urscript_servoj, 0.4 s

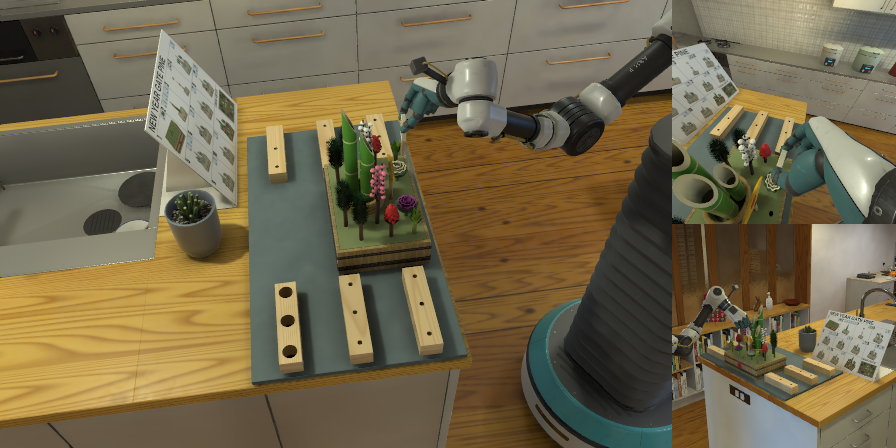R joints 53 6 71 -45 -108 104, 578 -417 262, 43 -25 -87, -49 -87 0, 13, tips 15 27 124, 15 66 125, 6 45 62, -10 43 56, -22 42 51. Torso joints 448. Base. Camera 1195 384 1054, -32 -59 -74, -85 53 -6
servoj([0.9256, 0.1045, 1.2319, -0.7881, -1.8895, 1.8202])
rq_move(220)
set_thumb([0.015, 0.027, 0.124])
set_index([0.015, 0.066, 0.125])
set_middle([0.006, 0.045, 0.062])
set_ring([-0.010, 0.043, 0.056])
set_little([-0.022, 0.042, 0.051])
set_torso([0.448])
set_base([0.000, 0.000, 0.0000])

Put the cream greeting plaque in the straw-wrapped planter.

servoj([0.8376, 0.0158, 1.2024, -0.8144, -1.7902, 1.8913])
rq_move(255)
set_thumb([0.016, 0.035, 0.122])
set_index([0.016, 0.059, 0.123])
set_ring([-0.011, 0.043, 0.056])
set_base([0.000, 0.000, 0.0001])
